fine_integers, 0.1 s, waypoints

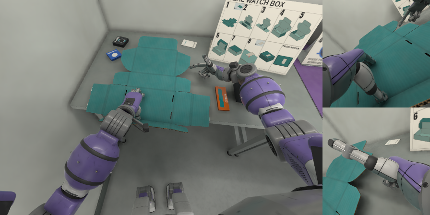R 547 -220 888, -2 84 -54, 99 -5 -11, 41, tips 123 19 41, 29 110 121, 5 40 64, -10 37 59. L 412 57 873, 28 -8 -96, -93 20 -29, 95, tips 16 5 123, 21 -104 125, 4 -106 125, -13 -107 121. Base. Head -6 60. Camera 102 -7 1389, 50 -5 -87, -10 -99 0
54666,-22035,88772,-16824,-14991,-8064,4102,12327,1877,4136,2881,10985,12143,519,3973,6409,-971,3731,5908,41215,5680,87289,-18472,22942,-3569,9500,1617,510,12306,2055,-10396,12479,397,-10584,12495,-1251,-10700,12141,0,0,0,-1007,10500

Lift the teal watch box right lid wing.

55254,-20051,88727,-16831,-14986,-8070,4096,12345,1888,4176,2881,11054,12099,516,3975,6399,-969,3733,5898,41118,5734,86849,-18463,22928,-3590,9600,1618,771,12329,2063,-10554,12460,405,-10569,12572,-1230,-10731,12117,-1,-37,0,-1030,10470
